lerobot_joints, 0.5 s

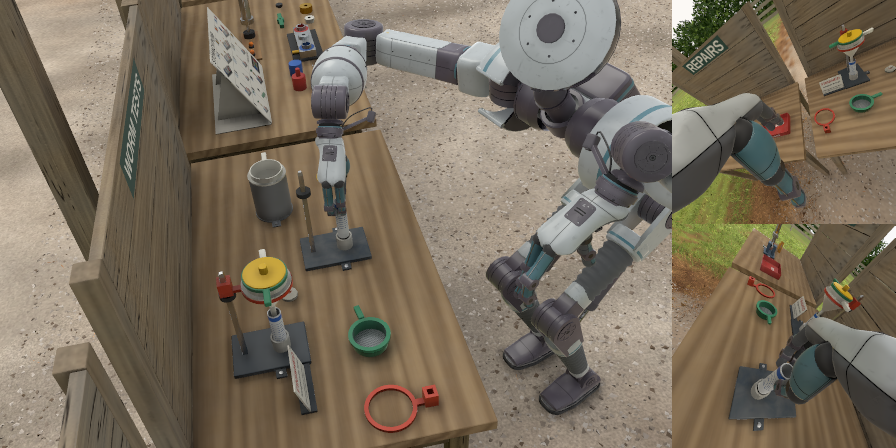R joints 121 71 -76 126 91 -62 5, 628 -215 154, 0 0 -100, 64 77 0, 21, tips 22 37 153, 33 78 154, 9 77 154. L joints 53 95 23 130 95 -89 41, 519 402 367, 0 0 -100, -100 0 0, 119, tips 21 14 152, 30 -130 154, 6 -130 154. Torso joints 270. Base. Camera 1152 955 1219, -30 -69 -66, -87 48 -10
{"right_j1.pos": 121.2, "right_j2.pos": 71.1, "right_j3.pos": -75.7, "right_j4.pos": 125.6, "right_j5.pos": 91.4, "right_j6.pos": -61.6, "right_j7.pos": 4.5, "right_grip.pos": 17, "right_thumb_x.pos": 21.5, "right_thumb_y.pos": 36.5, "right_thumb_z.pos": 152.9, "right_index_x.pos": 33.3, "right_index_y.pos": 78.2, "right_index_z.pos": 154.4, "right_middle_x.pos": 8.8, "right_middle_y.pos": 77.1, "right_middle_z.pos": 153.9, "left_j1.pos": 52.9, "left_j2.pos": 94.6, "left_j3.pos": 23.4, "left_j4.pos": 129.6, "left_j5.pos": 95.0, "left_j6.pos": -89.3, "left_j7.pos": 41.3, "left_grip.pos": 100, "left_thumb_x.pos": 21.4, "left_thumb_y.pos": 13.5, "left_thumb_z.pos": 151.9, "left_index_x.pos": 29.9, "left_index_y.pos": -129.6, "left_index_z.pos": 153.6, "left_middle_x.pos": 5.8, "left_middle_y.pos": -130.1, "left_middle_z.pos": 154.5, "t1.pos": 270.2, "forward.pos": 0.0, "left.pos": 0.0, "turn_left.pos": 0.0}

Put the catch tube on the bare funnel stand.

{"right_j1.pos": 120.0, "right_j2.pos": 71.3, "right_j3.pos": -76.1, "right_j4.pos": 125.8, "right_j5.pos": 90.2, "right_j6.pos": -60.6, "right_j7.pos": 4.5, "right_grip.pos": 5, "right_thumb_x.pos": 21.5, "right_thumb_y.pos": 49.5, "right_thumb_z.pos": 149.9, "right_index_x.pos": 32.1, "right_index_y.pos": 71.1, "right_index_z.pos": 152.2, "right_middle_x.pos": 8.7, "right_middle_y.pos": 70.4, "right_middle_z.pos": 151.2, "left_j1.pos": 52.9, "left_j2.pos": 94.6, "left_j3.pos": 23.4, "left_j4.pos": 129.6, "left_j5.pos": 95.0, "left_j6.pos": -89.3, "left_j7.pos": 41.3, "left_grip.pos": 100, "left_thumb_x.pos": 21.4, "left_thumb_y.pos": 13.5, "left_thumb_z.pos": 151.9, "left_index_x.pos": 29.9, "left_index_y.pos": -129.6, "left_index_z.pos": 153.6, "left_middle_x.pos": 5.8, "left_middle_y.pos": -130.1, "left_middle_z.pos": 154.5, "t1.pos": 270.2, "forward.pos": 0.2, "left.pos": 0.0, "turn_left.pos": 0.0}
